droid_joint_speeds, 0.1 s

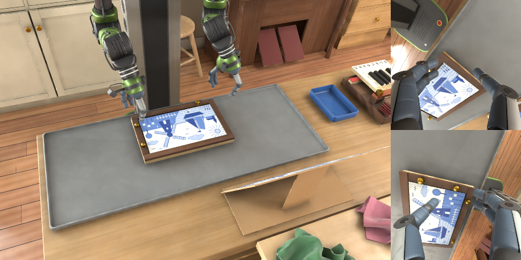R joints 1 -11 129 12 -83 162, 421 -208 884, -5 -2 -100, -94 -32 5, 65, tips 0 -42 146, 12 40 147, -12 41 146. L joints -23 -10 128 -31 -96 -131, 400 141 884, -4 -3 -100, 81 58 -5, 65, tips 0 42 146, 12 -41 147, -12 -41 147. Torso joints 616. Base. Camera 1275 -333 1704, -63 26 -73, 35 94 4

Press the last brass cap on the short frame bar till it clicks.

[0.00, 0.10, 0.13, 0.00, -0.23, 0.05, 0.48, 0.000, 0.000, 0.000, 0.000, 0.000, 0.000, 0.000, 0.000, 0.000, 0.48, 0.16, 0.09, 0.06, -0.18, -0.17, 0.48, 0.000, 0.000, 0.000, 0.000, 0.000, 0.000, 0.000, 0.000, 0.000, 0.000, 0.000, 0.000, 0.00]
